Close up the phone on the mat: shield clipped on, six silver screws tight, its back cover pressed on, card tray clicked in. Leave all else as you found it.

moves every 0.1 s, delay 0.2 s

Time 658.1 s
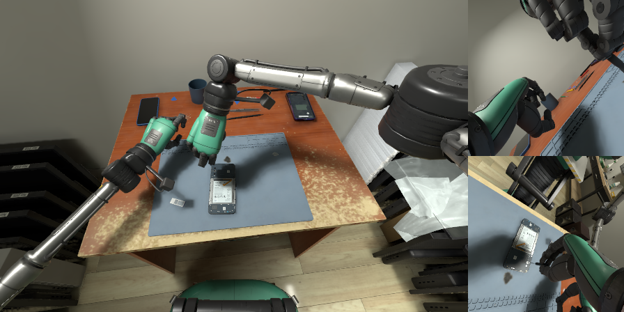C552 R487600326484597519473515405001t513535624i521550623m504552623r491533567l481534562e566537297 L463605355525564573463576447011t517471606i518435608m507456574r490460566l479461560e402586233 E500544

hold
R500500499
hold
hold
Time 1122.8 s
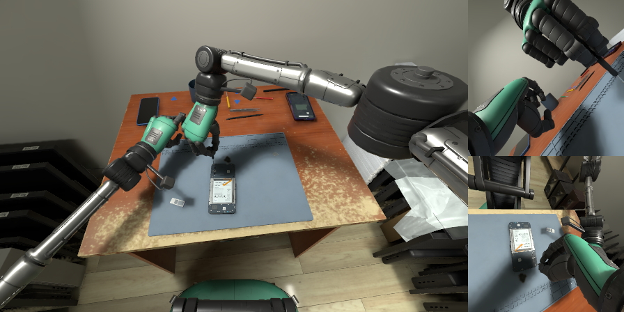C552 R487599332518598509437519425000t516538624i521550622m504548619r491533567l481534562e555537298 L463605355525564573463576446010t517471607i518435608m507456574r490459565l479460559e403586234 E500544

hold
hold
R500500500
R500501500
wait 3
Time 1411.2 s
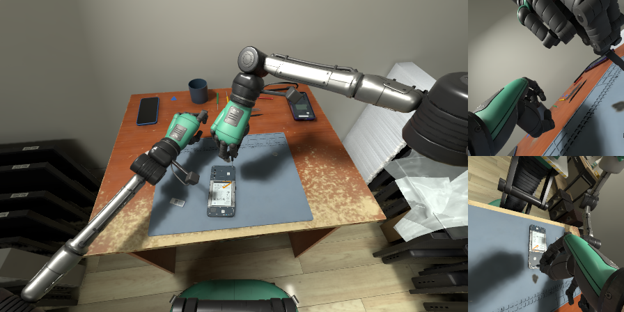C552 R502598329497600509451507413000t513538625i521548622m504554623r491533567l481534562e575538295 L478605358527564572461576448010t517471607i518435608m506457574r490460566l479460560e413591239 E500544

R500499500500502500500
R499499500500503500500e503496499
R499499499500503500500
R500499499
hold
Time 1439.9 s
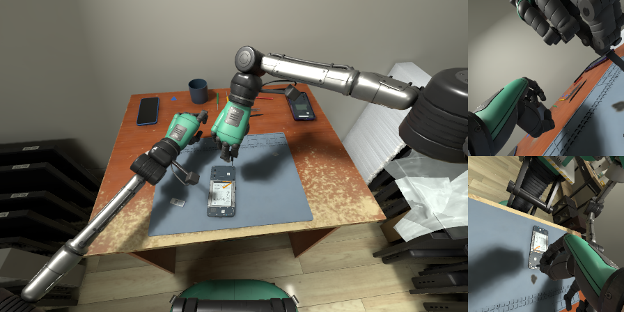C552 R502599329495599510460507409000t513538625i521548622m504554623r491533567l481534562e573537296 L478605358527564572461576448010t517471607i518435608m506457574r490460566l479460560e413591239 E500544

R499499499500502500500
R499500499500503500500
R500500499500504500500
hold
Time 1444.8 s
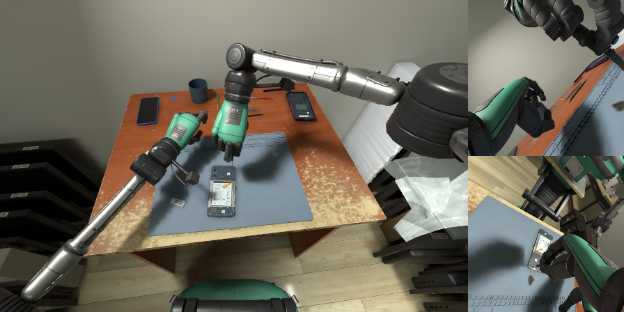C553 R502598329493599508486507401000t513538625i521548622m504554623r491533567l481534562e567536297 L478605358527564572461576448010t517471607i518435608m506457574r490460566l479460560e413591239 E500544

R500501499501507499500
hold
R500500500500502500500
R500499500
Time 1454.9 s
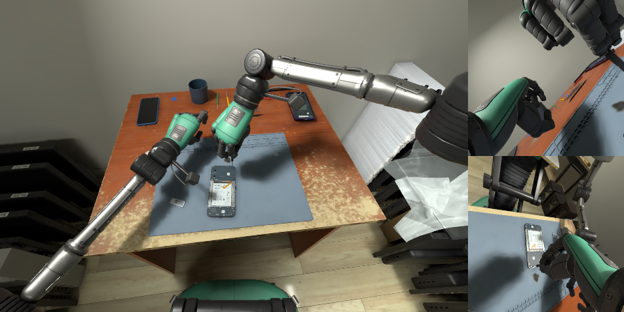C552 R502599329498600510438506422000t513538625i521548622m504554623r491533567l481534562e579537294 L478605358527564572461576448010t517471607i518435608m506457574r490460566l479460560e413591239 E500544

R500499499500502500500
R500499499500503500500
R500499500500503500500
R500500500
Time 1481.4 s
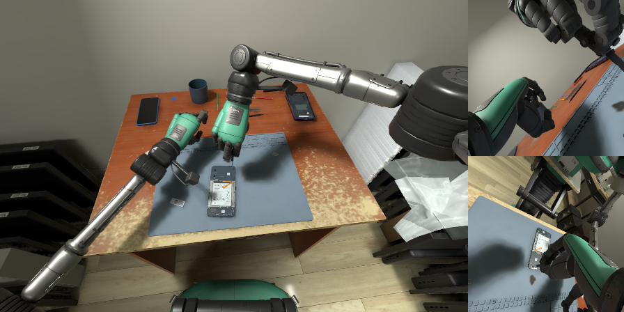C552 R503599329494599508470506405000t513538625i521548622m504554623r491533567l481534562e570537297 L478605358527564572461576448010t517471607i518435608m506457574r490460566l479460560e413591239 E500544

hold
R500500499500502500500
R500500499500503500500
R500500499500503500500
hold
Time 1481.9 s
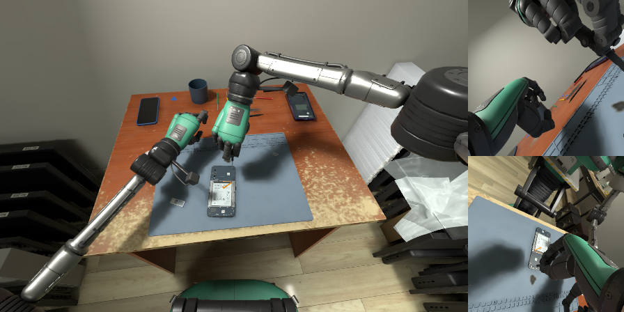C552 R503599329494599508468506405000t513538625i521548622m504554623r491533567l481534562e571537296 L478605358527564572461576448010t517471607i518435608m506457574r490460566l479460560e413591239 E500544

hold
hold
R500499500500502500500
R500499500500504500500
hold
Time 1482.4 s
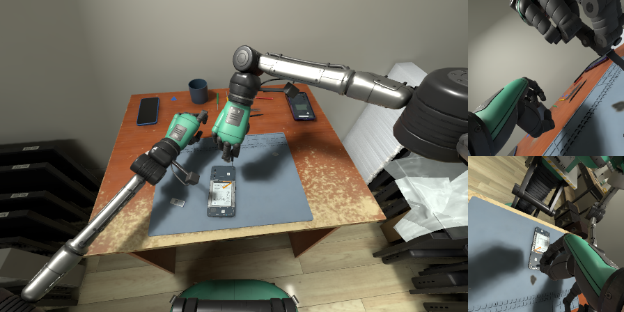C552 R502599329494599508466506406000t513538625i521548622m504554623r491533567l481534562e571537296 L478605358527564572461576448010t517471607i518435608m506457574r490460566l479460560e413591239 E500544

hold
hold
R500500500500502500500
R500500500500503500500
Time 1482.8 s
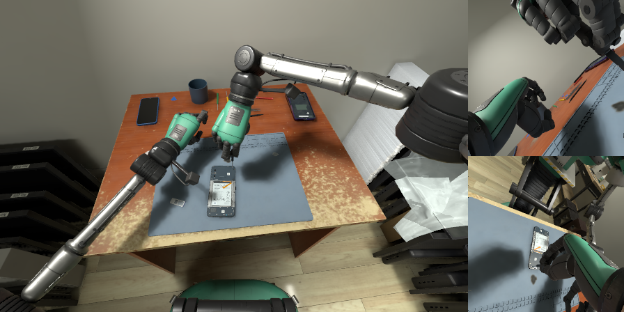C552 R502598329495599509463506407000t513538625i521548622m504554623r491533567l481534562e572537296 L478605358527564572461576448010t517471607i518435608m506457574r490460566l479460560e413591239 E500544

R500500500500503500500
hold
hold
R500499499500502500500
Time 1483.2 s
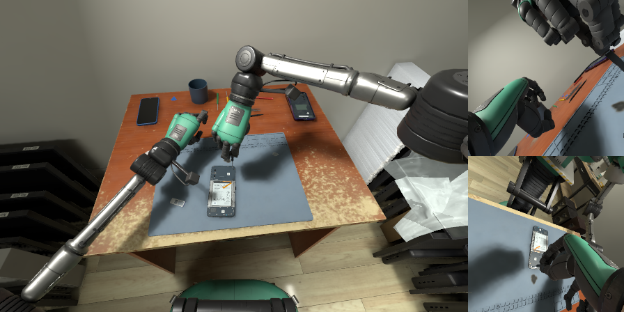C552 R502599329495599509460506409000t513538625i521548622m504554623r491533567l481534562e572537296 L478605358527564572461576448010t517471607i518435608m506457574r490460566l479460560e413591239 E500544

R500499499500503500500
R500500499500503500500
R500500500
hold
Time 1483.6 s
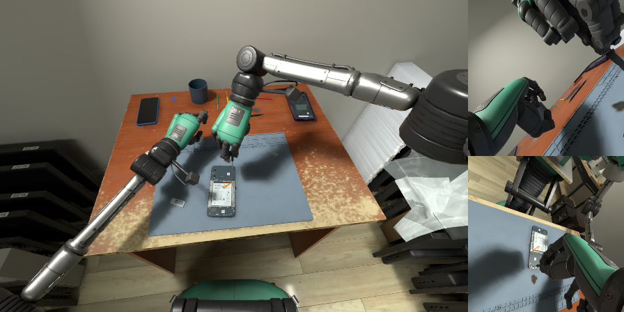C552 R502599329495599509457506410000t513538625i521548622m504554623r491533567l481534562e573538296 L478605358527564572461576448010t517471607i518435608m506457574r490460566l479460560e413591239 E500544

hold
R500500500500502500500
R500500500500503500500
R500500499500503500500
R500499499
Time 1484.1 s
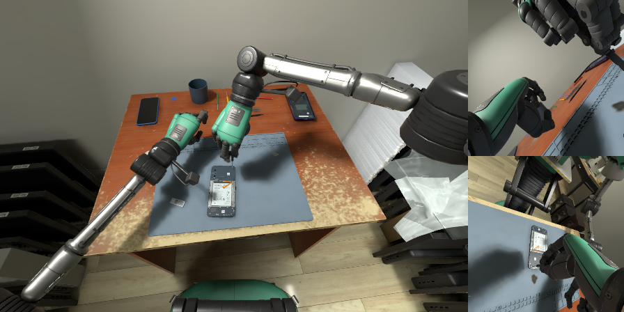C552 R502599329495599509455506411000t513538625i521548622m504554623r491533567l481534562e574538296 L478605358527564572461576448010t517471607i518435608m506457574r490460566l479460560e413591239 E500544

hold
hold
hold
R500500500500502500500
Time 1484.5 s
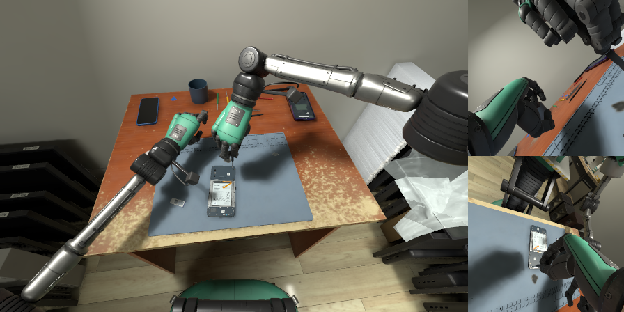C552 R502599329496599509454506412000t513538625i521548622m504554623r491533567l481534562e574538295 L478605358527564572461576448010t517471607i518435608m506457574r490460566l479460560e413591239 E500544

R500500500500504500500
hold
hold
hold
hold
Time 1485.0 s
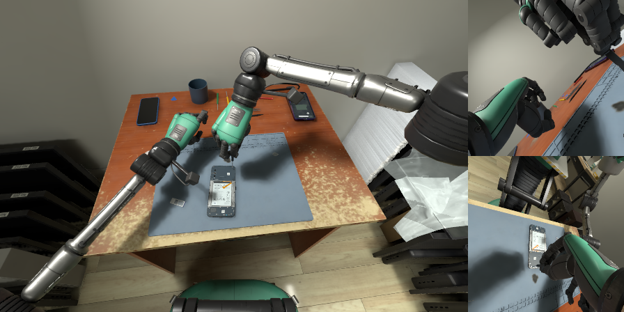C552 R502599329496599509451506413000t513538625i521548622m504554623r491533567l481534562e575538295 L478605358527564572461576448010t517471607i518435608m506457574r490460566l479460560e413591239 E500544

hold
hold
R500499500
R500499500500501500500
R499499499500502500500
R500500499500503500500
R500500499500504500500
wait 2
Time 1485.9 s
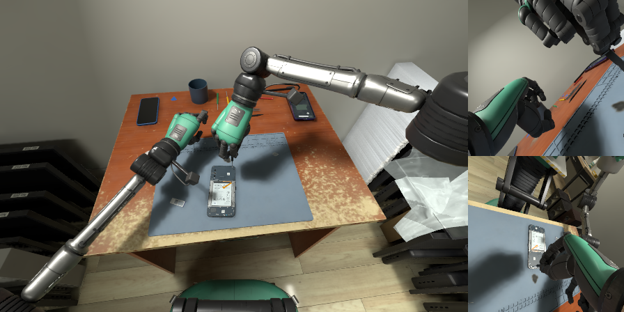C552 R502599329496600509448506415000t513538625i521548622m504554623r491533567l481534562e576538295 L478605358527564572461576448010t517471607i518435608m506457574r490460566l479460560e413591239 E500544

R500500500500502500500
R500500500500504500500
hold
hold
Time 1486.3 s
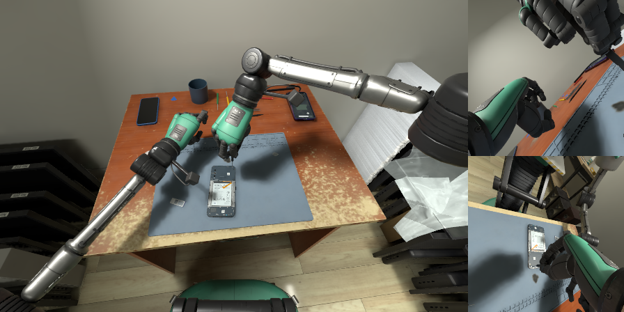C552 R502599329497599509445506417000t513538625i521548622m504554623r491533567l481534562e577538295 L478605358527564572461576448010t517471607i518435608m506457574r490460566l479460560e413591239 E500544

hold
R499499499500502500500e501496500
R499499499500504500500
hold
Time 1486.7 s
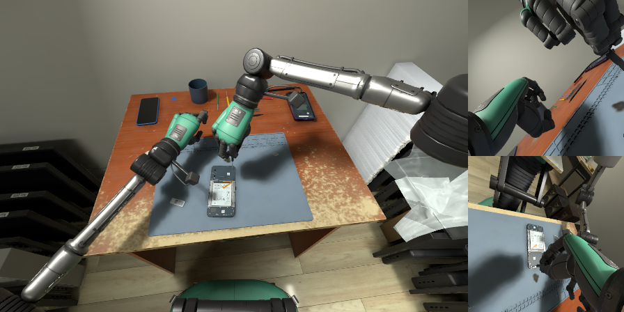C552 R502599329497600509443506418000t513538625i521548622m504554623r491533567l481534562e577538295 L478605359527564572461576448010t517471607i518435608m506457574r490460566l479460560e413591239 E500544

hold
hold
R500500500500502500500
R500500500500504500500
hold
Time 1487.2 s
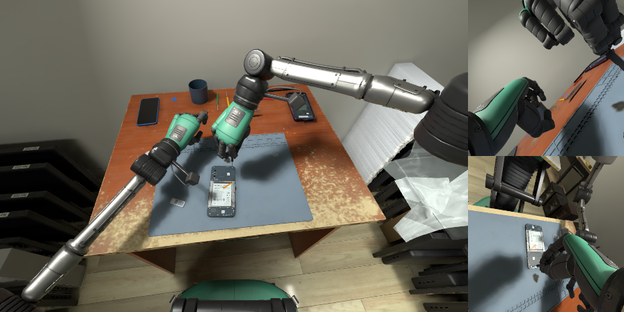C552 R502599329497600510441506420000t513538625i521548622m504554623r491533567l481534562e578537294 L478605359527564572461576448010t517471607i518435608m506457574r490460566l479460560e413591239 E500544

hold
hold
R500500500500502500500
R500500500500504500500
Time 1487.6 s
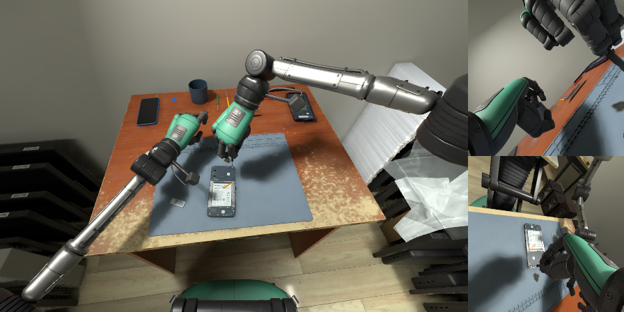C552 R502599329497599510438506422000t513538625i521548622m504554623r491533567l481534562e579538294 L478605359527564572461576448010t517471607i518435608m506457574r490460566l479460560e413591239 E500544

hold
hold
hold
R500499499500502500500
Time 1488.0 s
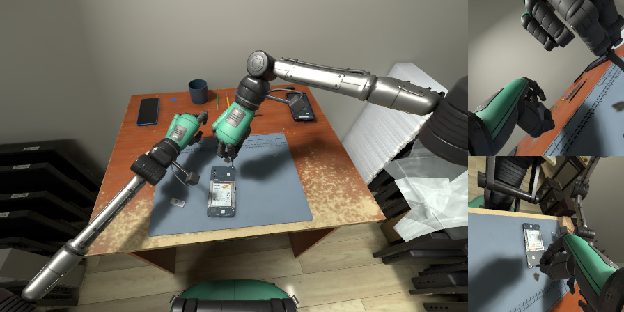C552 R502599329498599510435506424000t513538625i521548622m504554623r491533567l481534562e580538294 L478605359527564572461576448010t517471607i518435608m506457574r490460566l479460560e413591239 E500544

R500499499500504500500
hold
hold
hold
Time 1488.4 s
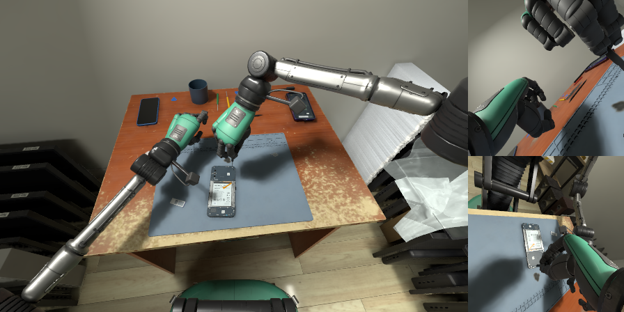C552 R502599329498599510433506426000t513538625i521548622m504554623r491533567l481534562e581538294 L478605359527564572461576448010t517471607i518435608m506457574r490460566l479460560e413591239 E500544

hold
R500501500
hold
hold
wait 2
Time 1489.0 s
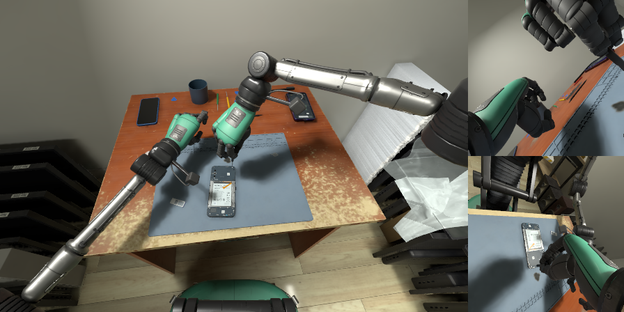C552 R502599329498599510433506426000t513538625i521548622m504554623r491533567l481534562e580538294 L478605359527564572461576448010t517471607i518435608m506457574r490460566l479460560e413591239 E500544

R500499500
R500499500500501500500
R500499500500502500500
R500499500500504500500
R499499499500504500500
R500500499500503500500
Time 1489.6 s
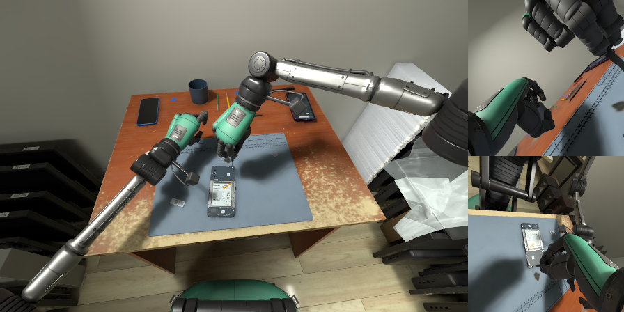C552 R502599329498599510431506428000t513538625i521548622m504554623r491533567l481534562e581538293 L478605359527564572461576448010t517471607i518435608m506457574r490460566l479460560e413591239 E500544

hold
R500500500
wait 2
R500499500500502500500
R500500500500504500500
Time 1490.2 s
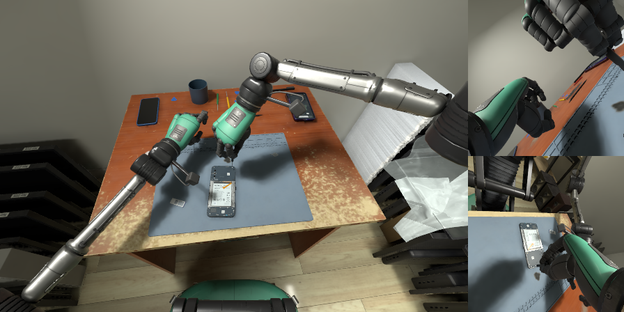C552 R502599329498599510429506430000t513538625i521548622m504554623r491533567l481534562e582538293 L478605359527564572461576448010t517471607i518435608m506457574r490460566l479460560e413591239 E500544

R500500500
hold
hold
R500499500500502500500
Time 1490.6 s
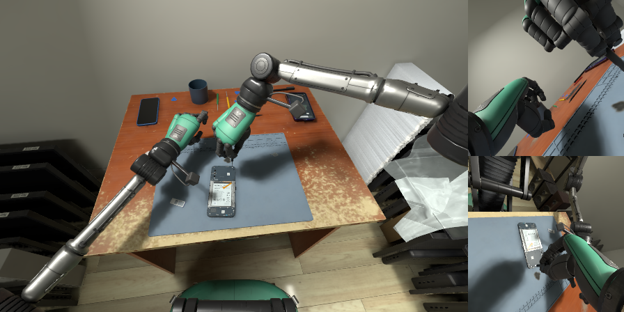C552 R502599329499600510426506433000t513538625i521548622m504554623r491533567l481534562e582538293 L478605359527564572461576448010t517471607i518435608m506457574r490460566l479460560e413591239 E500544

R500499500500504500500
hold
hold
hold
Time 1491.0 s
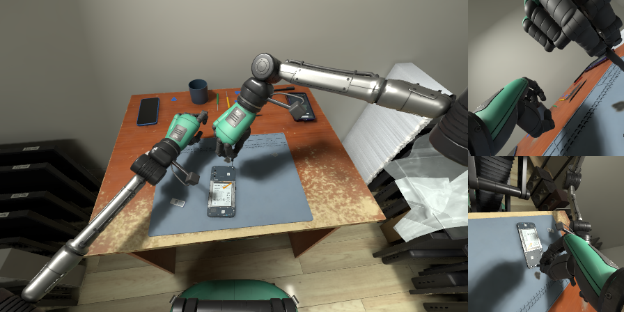C552 R502599329499600510424506435000t513538625i521548622m504554623r491533567l481534562e583538293 L478605359527564572461576448010t517471607i518435608m506457574r490460566l479460560e413591239 E500544

R500500499500501499500
hold
R500499500500498500500
R500498500500492501500
R501498500500484501500e488498505
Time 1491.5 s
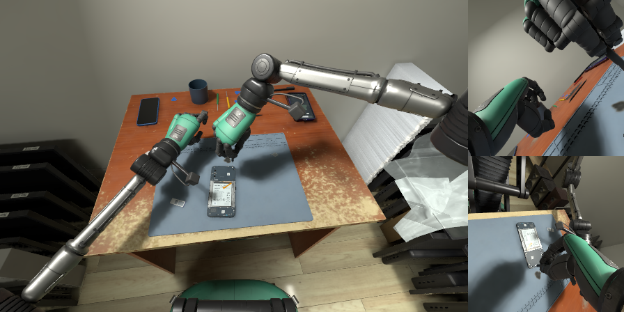C552 R502599329500600510424506435000t513538625i521548622m504554623r491533567l481534562e583538293 L478605359527564572461576448010t517471607i518435608m506457574r490460566l479460560e413591239 E500544

R502499501500476500500
R501499502500466500500
R501500502500460500500
R501500502500462500500e467497508
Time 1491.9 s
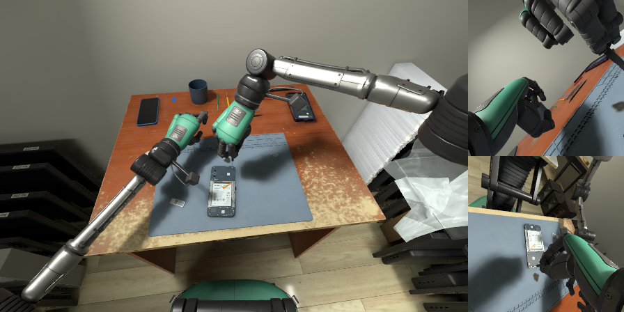C552 R502598329496599509448506415000t513538625i521548622m504554623r491533567l481534562e576538295 L478605359527564572461576448010t517471607i518435608m506457574r490460566l479460560e413591239 E500544

R501500502501470500500
hold
R500500500500497500500
R500501499500505499500
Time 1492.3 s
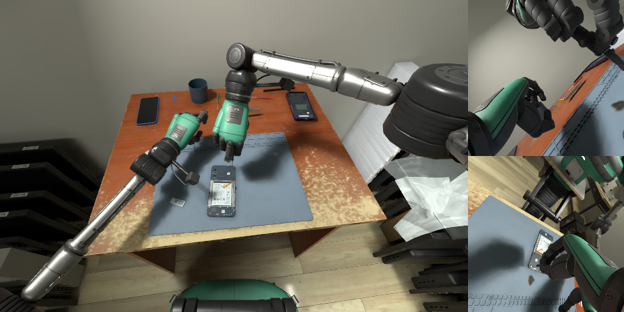C553 R503598330492599507487506401000t513538625i521548622m504554623r491533567l481534562e566536297 L478605358527564572461576448010t517471607i518435608m506457574r490460566l479460560e413591239 E500544

R500501499500507499500
hold
hold
hold
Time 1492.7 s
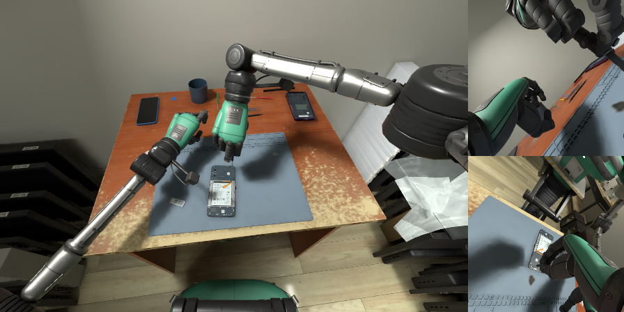C552 R503598329494600508480506402000t513538625i521548622m504554623r491533567l481534562e567537297 L478605358527564572461576448010t517471607i518435608m506457574r490460566l479460560e413591239 E500544

R500500500500502501500
R500500499500504501500
hold
hold
hold
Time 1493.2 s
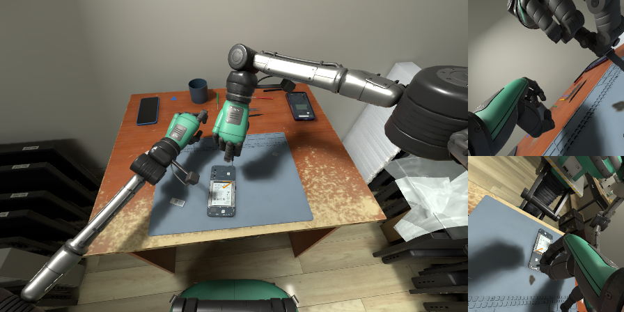C552 R503598329493599508477506403000t513538625i521548622m504554623r491533567l481534562e569537297 L478605358527564572461576448010t517471607i518435608m506457574r490460566l479460560e413591239 E500544

R500499500500502499500
R500499500500504499500
R500500500500503500500
R500500500
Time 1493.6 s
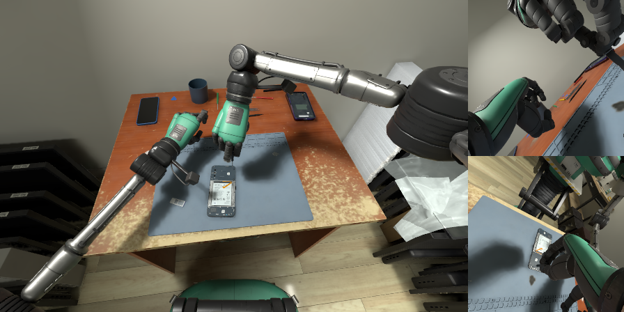C552 R503598329494600508474506404000t513538625i521548622m504554623r491533567l481534562e569537297 L478605358527564572461576448010t517471607i518435608m506457574r490460566l479460560e413591239 E500544

hold
hold
hold
R500500500500502500500
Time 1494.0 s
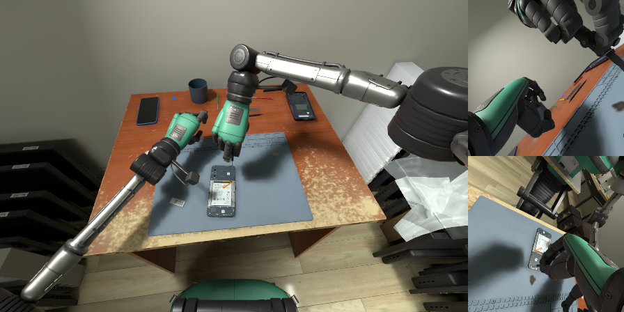C552 R502598329494599508473506404000t513538625i521548622m504554623r491533567l481534562e569537297 L478605358527564572461576448010t517471607i518435608m506457574r490460566l479460560e413591239 E500544

R500500500500504500500
hold
hold
R500499499
hold
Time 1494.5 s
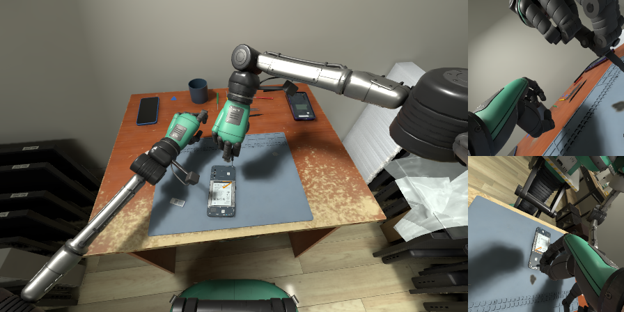C552 R503598329494599508470506405000t513538625i521548622m504554623r491533567l481534562e570537296 L478605358527564572461576448010t517471607i518435608m506457574r490460566l479460560e413591239 E500544

hold
R500500500
R500501500
hold
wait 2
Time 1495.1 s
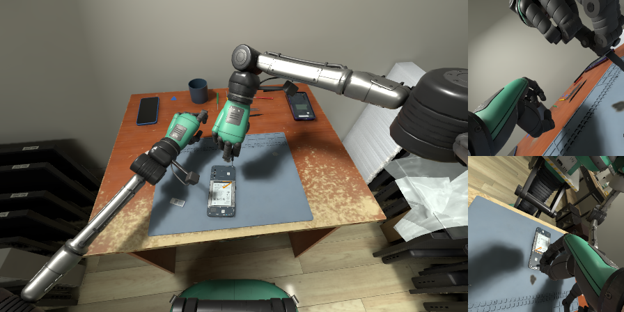C552 R503599329494599508470506405000t513538625i521548622m504554623r491533567l481534562e570537296 L478605358527564572461576448010t517471607i518435608m506457574r490460566l479460560e413591239 E500544

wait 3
R501501499500501500500
R501501499500504500500
R500501499500507500500
R499501500500511500500e508498498
R499501500500514500500
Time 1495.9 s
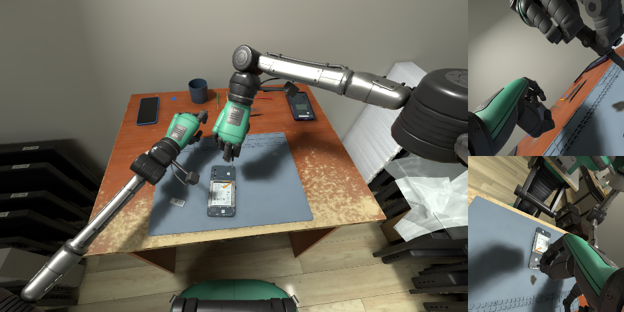C552 R503599329494599508465506406000t513538625i521548622m504554622r491533567l481534562e571538296 L478605358527564572461576448010t517471607i518435608m506457574r490460566l479460560e413591239 E500544

R500501499500516500500
R500501499500516500500
R500501499500516500500
R499501499499515500500
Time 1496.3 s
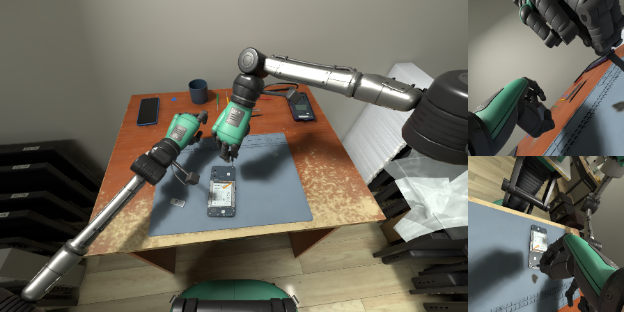C552 R502599329496599509449506414000t513538625i521548622m504554622r491533567l481534562e576538295 L478605359527564572461576448010t517471607i518435608m506457574r490460566l479460560e413591239 E500544

R499500499499513500500
R499500500500510500500
R500501500500506500500
hold
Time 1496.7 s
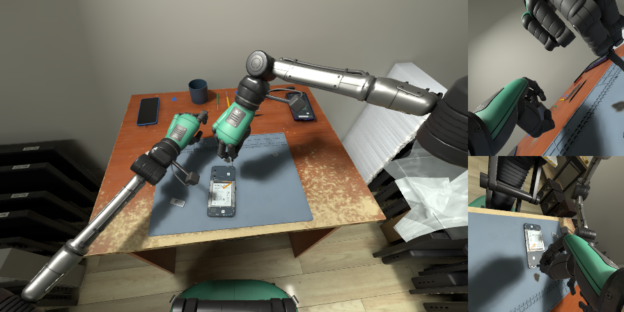C552 R502599329498600510433506426000t513538625i521548622m504554622r491533567l481534562e580538294 L478605359527564572461576448010t517471607i518435608m506457574r490460566l479460560e413591239 E500544

hold
hold
R499500500500505500500
R499500500500510500500e507496498
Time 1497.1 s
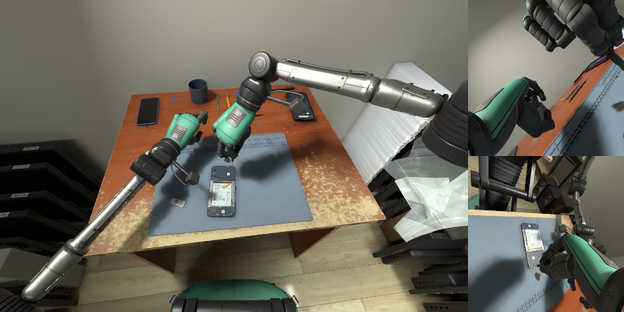C552 R502599329498600510431506428000t513538625i521548622m504554622r491533567l481534562e581538293 L478605359527564572461576448010t517471607i518435608m506457574r490460566l479460560e413591239 E500544

R500501499500514500500
R500501499500517499500
R499501499500519499500
R498500500500519500500
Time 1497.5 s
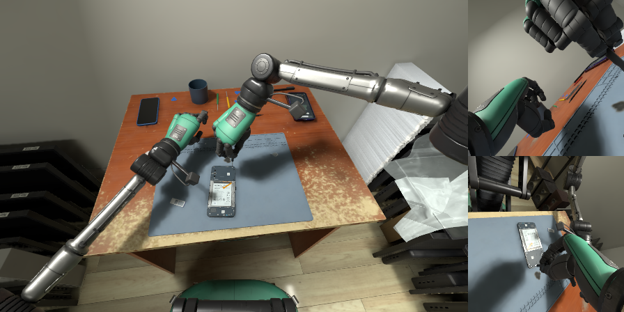C552 R502599328500600510421506438000t513538625i521548622m504554622r491533567l481534562e585537292 L478605359527564572461576448010t517471607i518435608m506457574r490460566l479460560e413591239 E500544

R498500500500519500500
R499501500500520500500e511494496
R499501499500520500500
R499500499500519500500
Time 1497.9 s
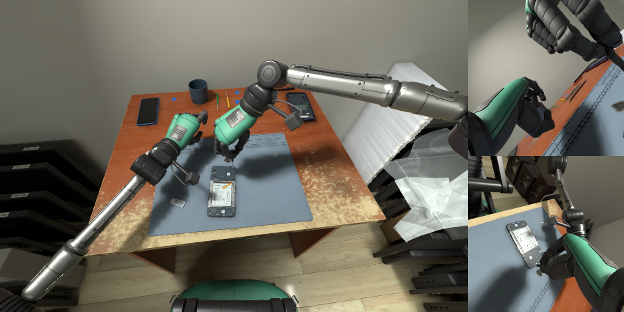C552 R501599328503600509407507465000t513538625i521548622m504554622r491533567l481534562e589536290 L478605359527564572461576448010t517471607i518435608m506457574r490460566l479460560e413591239 E500544

R499500500500519500500
R499501501500519500500
R499501500500516500500
R499500500500512500500e503492499
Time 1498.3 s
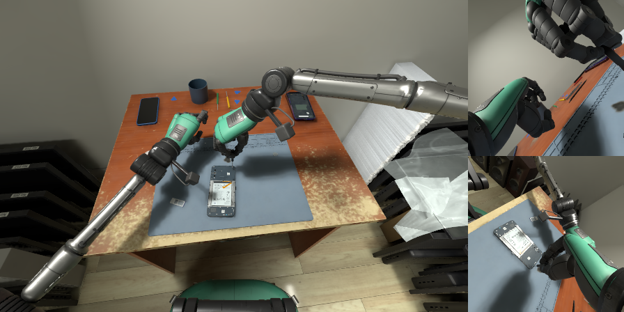C552 R501599328506600508401507488000t513538625i521548622m504554622r491533567l481534562e593533289 L478605359527564572461576448010t517471607i518435608m506457574r490460566l479460560e413591239 E500544

R500501500500507500500
hold
hold
hold
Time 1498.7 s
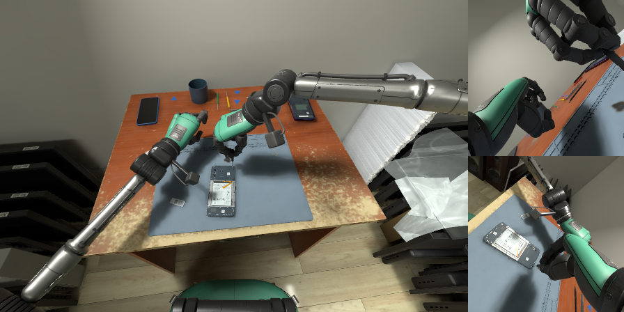C552 R501599328507600507400506503000t513538625i521548622m504554622r491533567l481534562e594531288 L478605359527564572461576448010t517471607i518435608m506457574r490460566l479460560e413591239 E500544

R499501500500504500500
R499501500500509500500
R499500500500514500500
R499500501500518500500
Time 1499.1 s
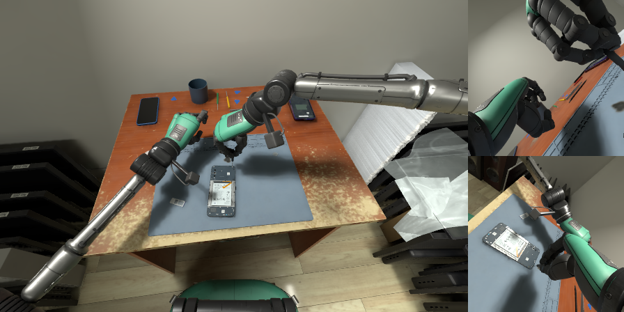C552 R500599328507600507400506507000t513538625i521548622m504554622r491533567l481534562e594530288 L478605358527564572461576448010t517471607i518435608m506457574r490460566l479460560e413591239 E500544

R498501501500519500500
R498501501500519499500
R499501500499519499500e497493502
R499501500499520500500
